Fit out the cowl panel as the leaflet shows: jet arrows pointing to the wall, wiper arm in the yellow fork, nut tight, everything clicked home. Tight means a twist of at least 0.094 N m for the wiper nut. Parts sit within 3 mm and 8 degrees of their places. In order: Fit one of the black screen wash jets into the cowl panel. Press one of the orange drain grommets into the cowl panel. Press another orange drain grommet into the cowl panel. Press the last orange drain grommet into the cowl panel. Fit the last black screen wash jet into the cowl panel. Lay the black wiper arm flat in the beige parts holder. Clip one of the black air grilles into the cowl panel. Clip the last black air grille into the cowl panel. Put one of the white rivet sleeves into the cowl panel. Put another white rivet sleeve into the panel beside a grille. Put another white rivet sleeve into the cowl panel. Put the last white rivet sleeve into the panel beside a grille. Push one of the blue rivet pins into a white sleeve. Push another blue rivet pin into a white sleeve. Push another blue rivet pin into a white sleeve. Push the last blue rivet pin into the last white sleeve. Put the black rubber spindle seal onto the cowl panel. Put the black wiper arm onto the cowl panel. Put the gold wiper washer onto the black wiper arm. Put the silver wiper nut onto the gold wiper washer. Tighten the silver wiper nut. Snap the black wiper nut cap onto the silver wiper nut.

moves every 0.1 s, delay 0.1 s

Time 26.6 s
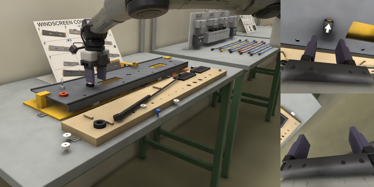C520 R656508617500600500593500537094e722496585 L464571485499600500562501578045e502498419

L542501538
L542500538
L542501538e493507523
L542501538e493507527
L542501538e494507530
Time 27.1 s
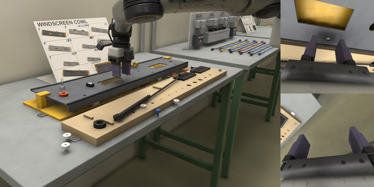C520 R656508617500600500593500537094e722496585 L487572505499600500562500578045e500501430

L542501538
L542501538
L542501538
L542501538
L542500537e501510543
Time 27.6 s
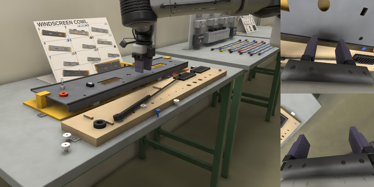C520 R656508617500600500593500537094e722496585 L509572525499600500562501578045e498507448

L543500538e503508545
L542500538e505507545
L542501538
L541502537
L539503534
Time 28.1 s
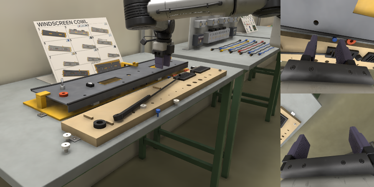C520 R656508617500600500593500537094e722496585 L531573545499600500562500578045e501512473

L531505528
L522506520
L511505510
hold
hold
